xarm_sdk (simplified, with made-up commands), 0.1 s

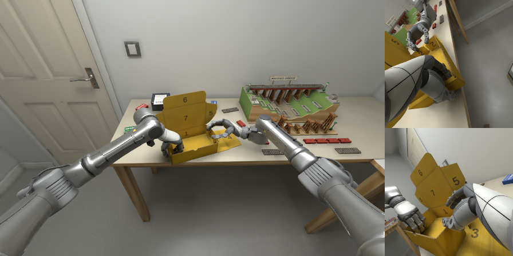R 724 -114 929, -28 92 -28, 89 36 28, 34, tips 16 31 133, 24 82 135, 7 83 135, -9 84 131. L 628 83 885, -4 14 -99, -30 94 14, 31, tips 15 -28 134, 25 -77 135, 7 -73 135, -11 -73 131. Base. Camera 137 -2 1480, 75 -2 -66, -2 -100 0
right.set_servo_cartesian([723.5, -113.5, 928.8, 134.9, -66.4, 154.7])
right.set_gripper_position(282)
right.move_thumb(15.6, 31.5, 132.7)
right.move_index(24.5, 81.7, 135.4)
right.move_middle(6.5, 82.5, 135.5)
right.move_ring(-8.7, 84.2, 130.9)
left.set_servo_cartesian([627.6, 83.5, 884.8, 171.8, 0.0, -162.1])
left.set_gripper_position(254)
left.move_thumb(14.8, -27.9, 134.4)
left.move_index(24.8, -76.8, 135.4)
left.move_middle(6.8, -73.3, 135.3)
left.move_ring(-11.3, -73.0, 131.3)
base.move(0.0, 0.0, 0.0)

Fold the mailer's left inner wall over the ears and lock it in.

right.set_servo_cartesian([721.9, -113.1, 917.4, 135.9, -67.2, 153.9])
right.set_gripper_position(380)
right.move_thumb(13.0, 19.6, 134.2)
right.move_index(24.4, 81.0, 135.6)
right.move_middle(6.4, 82.5, 135.4)
right.move_ring(-11.7, 83.3, 131.2)
left.set_servo_cartesian([628.6, 83.2, 883.4, 171.7, -0.1, -162.1])
left.set_gripper_position(232)
left.move_thumb(14.4, -28.0, 134.5)
left.move_index(24.9, -73.6, 135.9)
left.move_middle(6.6, -72.6, 135.8)
left.move_ring(-11.3, -72.3, 130.5)
base.move(-0.2, 0.0, 0.0)
